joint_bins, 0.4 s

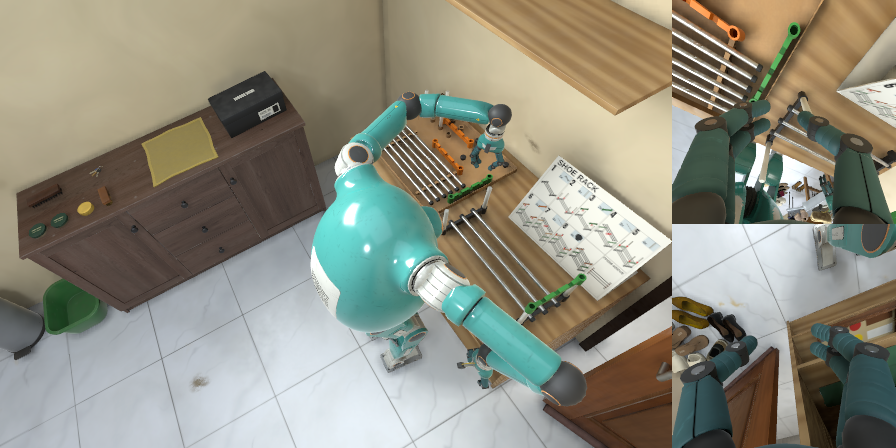R joints 51 86 -118 124 13 -34 26, 124 -393 636, -1 2 -100, 34 94 2, 59, tips 0 -39 145, 12 37 146, -12 37 146. L joints 88 48 -63 86 -93 95 -6, 524 147 935, -4 0 -100, 48 -88 -2, 30, tips 0 24 145, 12 -23 146, -12 -23 147. Torso joints 463. Base. Camera -267 -527 2115, 14 53 -84, 88 -46 -14

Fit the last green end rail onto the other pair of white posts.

128 128 128 128 128 128 128 121 128 128 128 128 128 128 128 128 128 122 133 128 116 125 121 96 60 128 128 128 128 128 128 128 128 128 128 128 128 128
